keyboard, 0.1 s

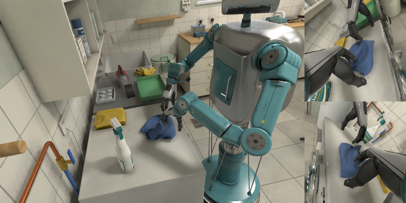R 39 616 898, 0 100 0, -57 0 -82, 68, tips 15 5 124, 21 88 125, 4 89 125. L 42 616 727, 0 100 0, 71 0 -71, 71, tips 15 -4 124, 21 -90 126, 4 -91 125. Base. Camera 1555, -6 53 84, 99 10 0

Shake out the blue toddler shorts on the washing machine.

R> a1 f11 s2 x4 middle 0 -2 0 L> a1 f11 w2 x7 thumb 0 1 0 middle 0 1 0
